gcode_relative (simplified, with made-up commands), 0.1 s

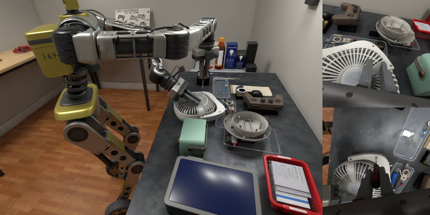R 542 -65 903, -3 0 -100, 100 6 -3, 14. L 454 -196 840, 69 -52 -51, -61 -80 -1, 16. Base. Camera 184 -796 1271, 15 81 -57, 97 -24 -8

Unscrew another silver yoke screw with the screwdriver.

T1 G91 G1 X-1.1 Y-0.4 Z0.1 A-0.3 B0.0 C-12.8 S0.5
